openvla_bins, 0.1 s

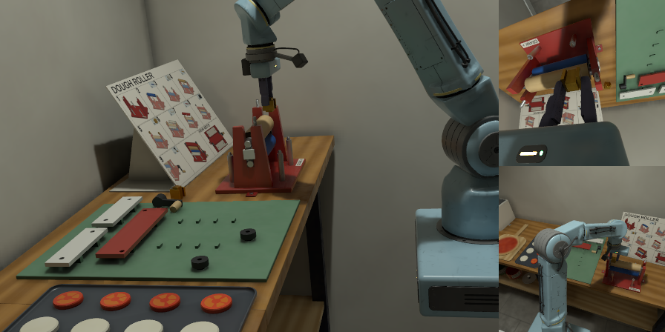R 37 -148 1390, 10 95 29, -28 31 -91, 24. Base. Camera 469, -11 -95 -29

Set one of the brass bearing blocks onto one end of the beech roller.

128 122 148 127 125 127 55 128 128 128
